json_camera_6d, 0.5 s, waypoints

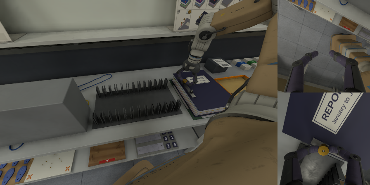R 274 -58 628, -1 69 72, 60 58 -55, 20, tips 0 -19 129, 0 17 130. L -502 244 120, 0 70 72, 80 -43 42, 30, tips 0 24 146, 0 -23 147. Base. Head -37 46. Camera 480, 0 -69 -72
{"right": {"position": [0.274, -0.058, 0.628], "rotation": [0.798, -0.431, 0.421, 0.603, 0.578, -0.550], "gripper": 0.020, "thumb": [0.000, -0.019, 0.129], "index": [0.000, 0.017, 0.130]}, "left": {"position": [-0.502, 0.244, 0.120], "rotation": [-0.596, -0.577, 0.559, 0.803, -0.427, 0.415], "gripper": 0.030, "thumb": [0.000, 0.024, 0.146], "index": [0.000, -0.023, 0.147]}, "base": [0.000, 0.000, 0.000], "head": [-0.638, 0.801]}

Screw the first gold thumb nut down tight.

{"right": {"position": [0.274, -0.059, 0.627], "rotation": [0.883, 0.342, -0.323, -0.470, 0.638, -0.610], "gripper": 0.005, "thumb": [0.000, -0.009, 0.124], "index": [0.000, 0.000, 0.121]}, "left": {"position": [-0.502, 0.244, 0.120], "rotation": [-0.596, -0.577, 0.559, 0.803, -0.427, 0.415], "gripper": 0.030, "thumb": [0.000, 0.024, 0.146], "index": [0.000, -0.023, 0.147]}, "base": [0.000, 0.000, 0.000], "head": [-0.636, 0.800]}
